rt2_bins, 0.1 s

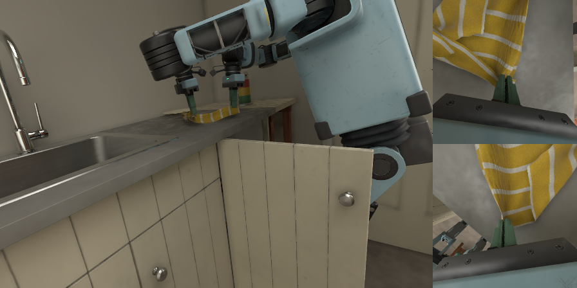R 392 -2 962, 4 9 -99, 86 -51 -1, 2. L 485 152 965, -6 -10 -99, -86 51 0, 3. Base. Camera -94 836 1064, 56 -78 -26, -83 -55 -12

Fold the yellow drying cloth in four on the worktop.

0 128 128 132 128 128 129 255 127 128 132 128 128 129 241 128 128 128
